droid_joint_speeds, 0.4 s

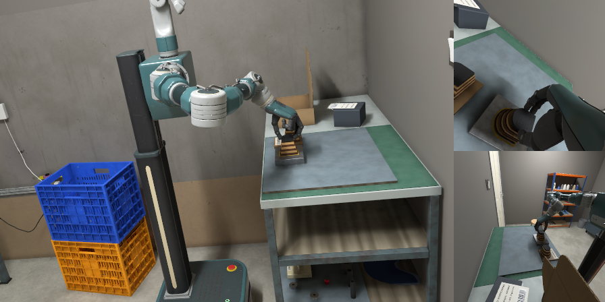R joints 84 61 -92 136 46 -78 81, 445 -133 953, -1 2 -100, 100 -1 -1, 35, tips 15 22 124, 23 72 126, 6 72 125, -10 41 58, -21 41 52. Torso joints 689. Camera 442 -1578 1458, -14 93 -35, 98 9 -15

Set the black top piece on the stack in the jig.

[-0.03, 0.00, -0.01, -0.01, -0.04, 0.01, 0.01, 0.79, 0.000, 0.000, 0.000, 0.000, 0.000, 0.000, 0.000, 0.000, 0.000, 0.000, 0.000, 0.000, 0.000, 0.000, 0.000, 0.000]
